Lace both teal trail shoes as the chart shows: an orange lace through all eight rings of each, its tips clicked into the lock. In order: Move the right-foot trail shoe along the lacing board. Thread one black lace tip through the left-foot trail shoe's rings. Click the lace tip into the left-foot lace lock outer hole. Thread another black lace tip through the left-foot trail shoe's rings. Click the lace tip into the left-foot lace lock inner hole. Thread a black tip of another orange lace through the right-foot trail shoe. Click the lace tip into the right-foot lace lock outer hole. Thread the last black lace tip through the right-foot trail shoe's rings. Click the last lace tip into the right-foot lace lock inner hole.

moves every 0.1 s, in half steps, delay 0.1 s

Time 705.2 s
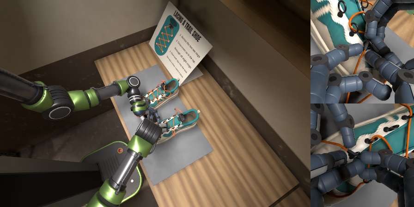C565 R507678299551580530585448495000t500495630i512506631m488501630e449622207 L501680306570543444454468417000t500513646i512492645m488522598e407622308

Lt500498500i500495501
Lt500498500i500495501
Li500495501
Li500495501
hold
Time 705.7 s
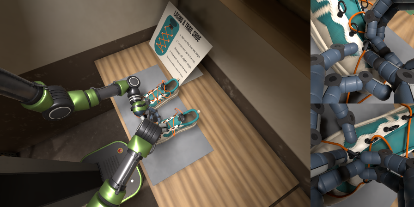C565 R507678299551580530585448495000t500495630i512506631m488501630e449622207 L501680306570543444454468417000t500511646i512484646m488522598e407622308

hold
R502496495489500490500 Li500499500
R504492494479500479500
R505488493473500471500
R505486493472500469500
R507484492474500473500
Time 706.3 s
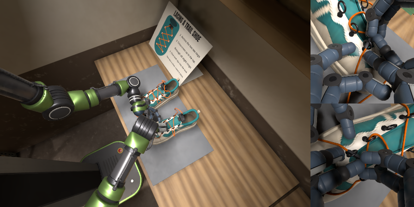C565 R508677298560577521578438501000t500495630i512506631m488501630e450622210 L501680306570543444454468417000t500511646i512482647m488522598e407622308

R506484490477500476500
R505484491484500477500
R502486490491500476500 L497498499
R501488488508500474500 L494492501
R499490485523498474500 L489488505
